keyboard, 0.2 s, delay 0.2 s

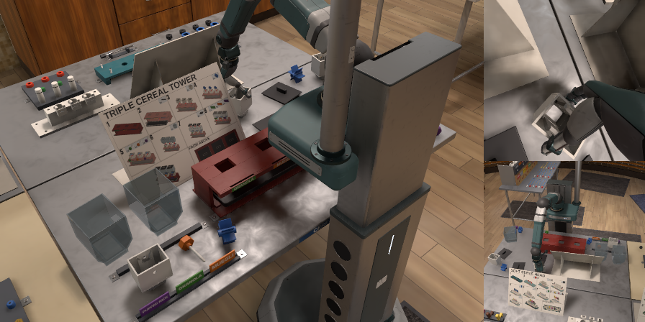R -51 945 1412, 54 80 -26, -72 60 35, 79, tips 15 -4 125, 21 89 125, 4 90 125. Base. Camera 1811, -3 66 75, 100 4 0

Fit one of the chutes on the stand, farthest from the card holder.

> r22 w1 x37 index 0 -3 -1 middle 0 -3 0
